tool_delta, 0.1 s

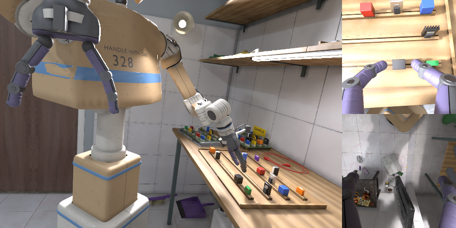R -160 65 335, 0 100 0, 98 0 18, 126, tips 0 -74 146, 0 74 147. L 300 316 753, 51 86 8, 15 0 -99, 39, tips 0 28 146, 0 -27 146. Base. Camera 1204, 2 19 98, 99 -11 0

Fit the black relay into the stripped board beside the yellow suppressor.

Rt500500500i500500500 L499500502500500500499t500499500i500501500 B500500500
